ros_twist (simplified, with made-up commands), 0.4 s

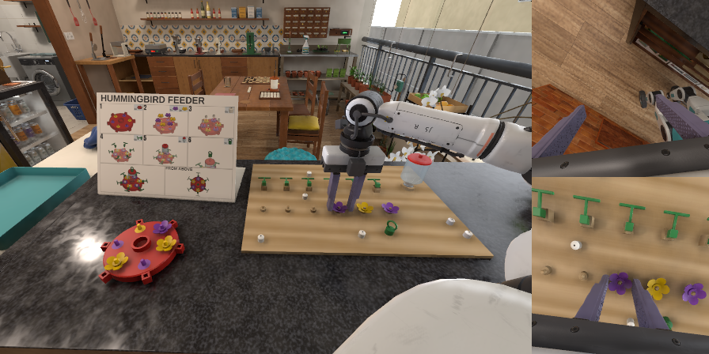R 361 -505 33, 0 0 -100, -66 -75 0, 43. L 352 408 278, 0 0 -100, 0 -100 0, 128. Base. Head -40 34. Camera 138 -57 437, 63 -53 -56, -65 -76 0

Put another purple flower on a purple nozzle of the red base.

right_twist: {linear: {x: 0.000, y: 0.000, z: 0.017}, angular: {x: 0.00, y: 0.00, z: 0.00}}
right_gripper: {position: 0.037}
left_twist: {linear: {x: 0.000, y: 0.000, z: 0.000}, angular: {x: 0.00, y: 0.00, z: 0.00}}
left_gripper: {position: 0.128}
cmd_vel: {linear: {x: 0.000, y: 0.000}, angular: {z: 0.000}}
head: {pan: 0.00, tilt: 0.00}
